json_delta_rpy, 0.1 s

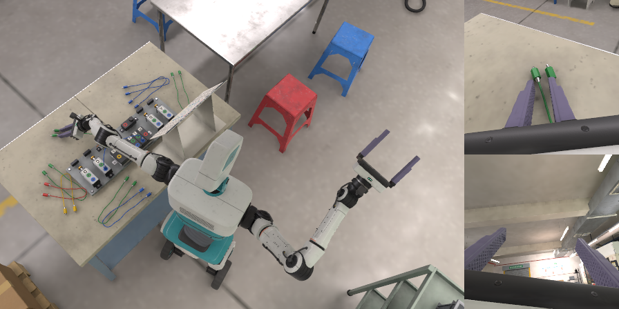R 382 -536 861, 74 -25 62, -13 -96 -23, 128. L 75 933 19, -36 71 -61, 89 45 0, 26. Base. Camera -487 -208 1995, 43 12 -90, 47 -87 10

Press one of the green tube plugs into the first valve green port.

{"left": {"position": {"x": 2.1, "y": 1.1, "z": 0.1}}}
